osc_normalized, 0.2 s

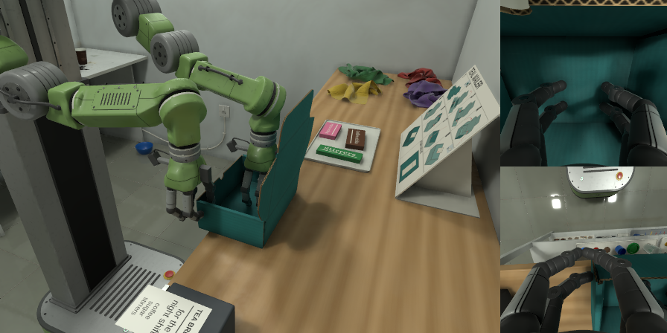R 449 -139 845, 0 1 -100, 3 100 1, 0, tips 19 -8 146, 18 5 146, -18 42 150, -18 8 137. L 547 28 817, 1 -1 -100, 5 100 0, 51, tips 18 34 147, 18 -34 146, -18 -34 147, -18 34 146. Base. Camera 783 -632 1317, -32 80 -51, 92 39 2

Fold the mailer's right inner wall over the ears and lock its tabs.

[-0.008, -0.016, 0.012, 0.000, 0.000, 0.000, 1.00, 0.000, 0.000, 0.000, 0.000, 0.000, 0.000, 0.000, 0.000, 0.000, 0.000, 0.000, 0.000, 0.000, 0.002, 0.000, 0.000, 0.000, 0.000, 0.04, 0.000, 0.000, 0.000, 0.000, 0.000, 0.000, 0.000, 0.000, 0.000, 0.000, 0.000, 0.000, 0.000, 0.000, 0.000]
